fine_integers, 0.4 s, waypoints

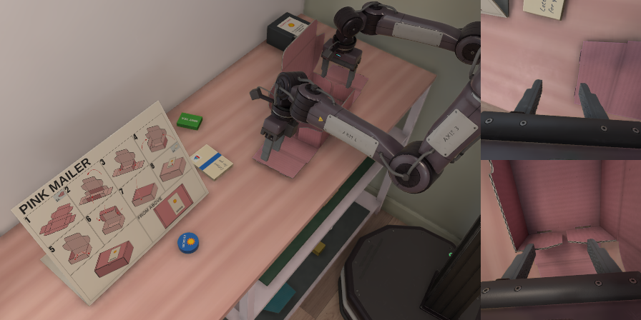R 503 -117 80, 0 0 -100, 100 -3 0, 77. L 509 273 97, 6 28 -96, 0 -96 -28, 54. Base. Camera 108 1020 1076, 36 -53 -77, -83 -56 0
50275,-11742,8046,-22551,-21841,-59,7700,50862,27252,9664,-28516,149,-838,5426,0,0,0

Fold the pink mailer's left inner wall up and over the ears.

50192,-11817,6994,-22485,-21774,124,7745,50946,30171,2504,-31105,-51,-28,5427,-4,-2,1
